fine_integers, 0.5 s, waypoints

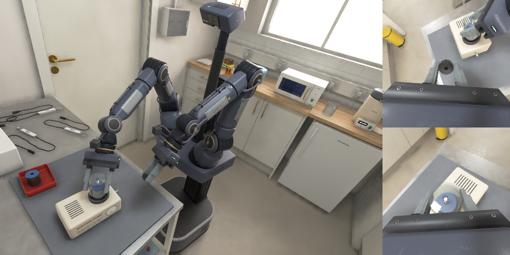R 615 146 140, 46 54 -70, 75 -66 0, 58. L 472 235 203, 70 6 -71, -23 -92 -30, 31. Base. Camera 750 635 755, -62 -56 -55, -75 64 18
61526,14625,13981,-23999,-10902,-9971,5758,47198,23469,20338,-26897,4985,-10856,3080,0,0,0

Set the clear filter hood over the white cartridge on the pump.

61513,14643,12708,-24010,-10920,-10005,5351,47207,23485,20337,-26893,4988,-10850,0,-22,6,-2
